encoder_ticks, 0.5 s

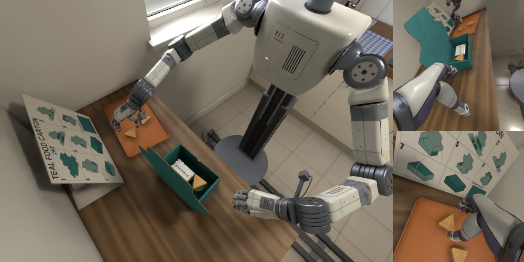R joints 38 40 -41 84 21 -72 58, 643 -347 956, 0 0 -100, 88 -48 0, 66, tips 15 6 125, 21 87 126, 4 88 126, -12 88 121, -27 89 109. L joints 25 45 -20 99 81 -82 -34, 494 248 1019, -15 -9 -98, -49 87 0, 96, tips 15 12 123, 21 -105 124, 4 -106 125, -12 -107 122, -27 -103 103. Torso joints 843. Base. Camera 779 218 1724, -39 -37 -84, -74 68 4
2481,2504,1581,3002,2290,1224,2706,66,15,6,125,21,87,126,4,88,126,-12,88,121,-27,89,109,2334,2562,1823,3176,2969,1116,1663,96,15,12,123,21,-105,124,4,-106,125,-12,-107,122,-27,-103,103,843,0,0,2048

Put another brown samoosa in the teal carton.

2455,2468,1569,2922,2252,1302,2715,67,15,6,125,21,87,126,3,87,126,-13,89,122,-28,89,109,2334,2562,1823,3176,2969,1116,1663,96,15,12,123,21,-106,125,4,-105,126,-12,-107,122,-28,-105,102,843,0,0,2048
